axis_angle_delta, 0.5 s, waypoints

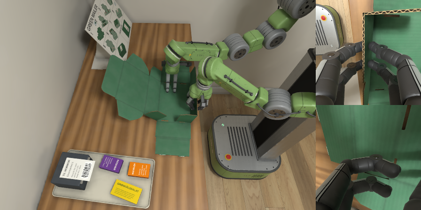R 573 -124 32, 1 -36 -93, 0 93 -36, 65, tips 18 25 94, 18 106 126, -18 104 127, -18 22 98. L 466 96 58, 9 -1 -100, 100 -5 9, 2, tips 18 7 147, 18 -11 147, -18 -11 146, -18 7 147. Base. Camera 625 634 867, 1 -55 -83, -100 -2 0

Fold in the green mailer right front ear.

right position: -0.8 -1.6 2.9; rotation: -0.58 -0.32 -0.75 3.3; gripper: 6.2; thumb: 0.0 0.0 0.0; index: 0.0 -0.3 0.3; middle: 0.0 -0.1 0.1; ring: 0.0 0.0 0.0
left position: 1.7 -0.1 0.3; rotation: 0.11 0.99 -0.02 5.0; gripper: 0.0; thumb: 0.0 -2.4 -1.5; index: 0.0 3.6 -2.2; middle: 0.0 3.4 -2.0; ring: 0.0 -3.1 -2.2
base: 0.0 0.0 0.0
